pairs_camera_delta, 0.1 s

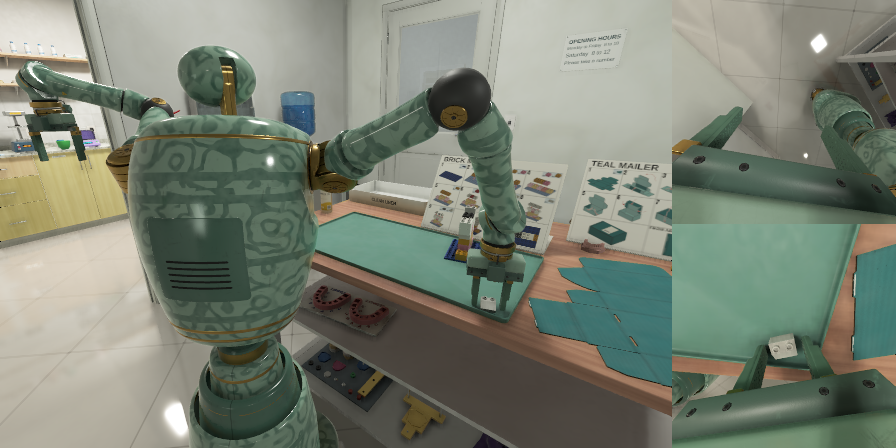R 354 181 736, 3 94 34, 94 10 -34, 48. L -811 -199 939, 2 94 34, 100 0 -7, 110. Base. Camera 453, -2 -94 -34

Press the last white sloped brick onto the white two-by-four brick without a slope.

R: position x=+0 y=+0 z=+0 rotation rx=+0.1 ry=+0.0 rz=+0.2 | L: position x=+0 y=+0 z=+0 | base forward=+0 left=+0 turn_left=+0.0
